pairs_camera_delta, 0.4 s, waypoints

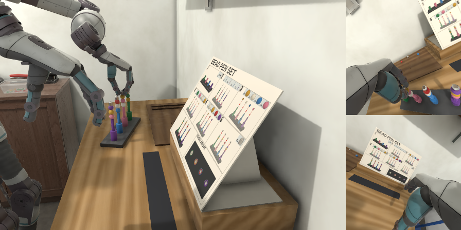R -224 -1 535, 0 93 37, 100 0 -1, 119, tips 21 -14 152, 30 130 154, 6 130 155. L -216 -102 1092, 0 93 38, -94 13 -31, 3, tips 22 -45 154, 34 -70 155, 9 -68 155. Base. Camera 482, -1 -93 -37

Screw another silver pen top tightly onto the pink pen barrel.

R: position x=-1 y=-1 z=+0 rotation rx=+0.1 ry=+0.0 rz=-0.2 thumb thumb_x=+0 thumb_y=+0 thumb_z=+0 index index_x=+0 index_y=+0 index_z=+0 | L: position x=-1 y=-1 z=+3 rotation rx=-0.3 ry=+40.4 rz=+16.3 grip=-3 thumb thumb_x=+0 thumb_y=-11 thumb_z=-4 index index_x=-1 index_y=+4 index_z=-2 middle middle_x=-1 middle_y=+4 middle_z=-4 | base forward=-1 left=+1 turn_left=+0.0
